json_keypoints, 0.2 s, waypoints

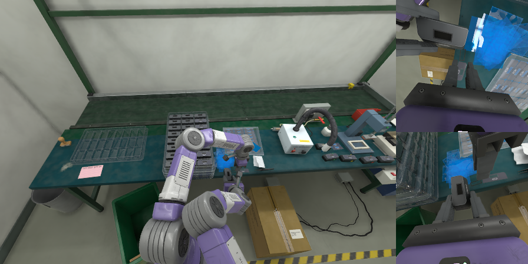R 452 193 49, 57 54 -62, 67 -74 -3, 39. L 542 198 52, 0 0 -100, 71 71 0, 22. Camera 29 52 909, 50 43 -75, 66 -75 0
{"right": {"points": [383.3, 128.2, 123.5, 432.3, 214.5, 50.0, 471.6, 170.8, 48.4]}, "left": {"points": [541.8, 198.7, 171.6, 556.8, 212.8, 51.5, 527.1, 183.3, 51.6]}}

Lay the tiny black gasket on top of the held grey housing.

{"right": {"points": [382.2, 128.5, 123.1, 433.7, 212.3, 49.4, 468.9, 172.6, 47.9]}, "left": {"points": [541.8, 197.6, 170.8, 557.1, 212.4, 50.9, 527.5, 182.9, 50.7]}}
